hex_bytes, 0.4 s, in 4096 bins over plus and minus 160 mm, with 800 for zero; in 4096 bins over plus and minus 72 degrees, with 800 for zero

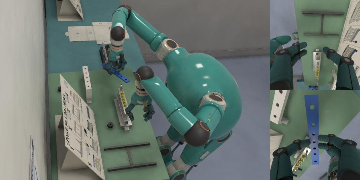R -13 1058 1361, 0 100 0, 68 0 73, 18, tips 0 -20 130, 12 15 130, -12 15 131. L 104 1009 991, 0 100 0, -98 0 -19, 42, tips 0 30 146, 12 -29 147, -12 -29 147. Base. Camera 1202, 6 65 76, 100 -8 0

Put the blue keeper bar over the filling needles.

4D35526FE80980B9B8FAD800800800800800800800800800800800800800800800AAC800800800800800800800800800800800800
